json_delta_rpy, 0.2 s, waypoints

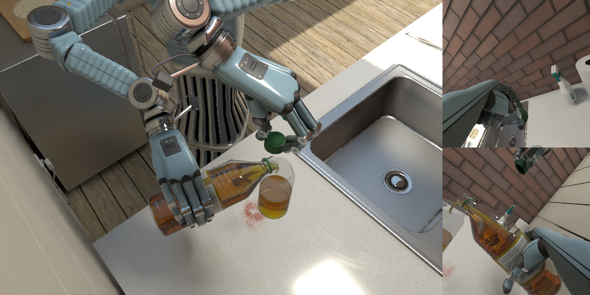R 628 156 160, 19 17 -97, 78 57 26, 78, tips 16 40 128, 24 134 128, 6 135 128, -12 136 123, -27 140 106. L 592 297 371, 0 0 -100, -16 -99 0, 29, tips 16 -67 127, 25 -112 127, 7 -112 127, -10 -65 58, -22 -62 51. Camera 994 320 867, -58 -17 -80, -24 97 -3

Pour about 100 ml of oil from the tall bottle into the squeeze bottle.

{"right": {"position": {"x": 0.0, "y": -1.0, "z": 7.0}, "rotation": {"roll": 0.0, "pitch": -0.1, "yaw": 0.0}, "grip": 0.60, "thumb": {"thumb_x": -0.2, "thumb_y": 8.6, "thumb_z": 0.6}, "index": {"index_x": -0.2, "index_y": -9.2, "index_z": 0.1}, "middle": {"middle_x": 0.4, "middle_y": -5.2, "middle_z": -0.1}, "ring": {"ring_x": 0.1, "ring_y": -2.4, "ring_z": 0.1}, "little": {"little_x": 0.5, "little_y": -0.9, "little_z": 0.4}}, "left": {"position": {"x": -1.5, "y": 0.0, "z": 0.1}, "rotation": {"roll": 0.1, "pitch": 0.4, "yaw": -0.1}, "grip": 0.13, "thumb": {"thumb_x": 0.6, "thumb_y": -14.0, "thumb_z": -2.0}, "index": {"index_x": -0.7, "index_y": 9.0, "index_z": -1.0}, "middle": {"middle_x": -0.3, "middle_y": 10.0, "middle_z": -2.2}, "ring": {"ring_x": -0.4, "ring_y": -0.5, "ring_z": -0.1}, "little": {"little_x": 0.8, "little_y": 0.1, "little_z": -0.3}}}
